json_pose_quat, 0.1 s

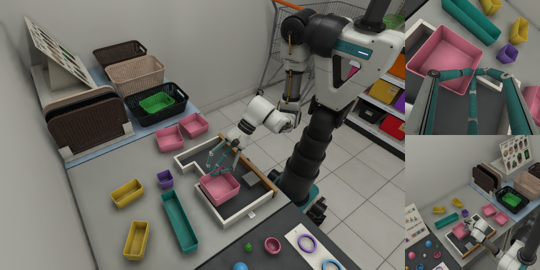R 503 -159 83, 62 -13 -78, -15 -99 4, 0, tips 0 -5 198, 2 4 199, -4 4 199. Base. Camera 901 223 829, -48 -52 -70, -73 68 0
{"arm": {"position": [0.503, -0.159, 0.083], "rotation": [0.045, 0.941, -0.062, 0.330], "gripper": 0.000, "thumb": [0.000, -0.005, 0.198], "index": [0.002, 0.004, 0.199], "middle": [-0.004, 0.004, 0.199]}, "base": [0.000, 0.000, 0.000]}

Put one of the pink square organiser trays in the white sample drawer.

{"arm": {"position": [0.504, -0.161, 0.063], "rotation": [0.044, 0.941, -0.062, 0.331], "gripper": 0.058, "thumb": [0.000, 0.025, 0.183], "index": [-0.034, -0.020, 0.174], "middle": [0.035, -0.020, 0.174]}}
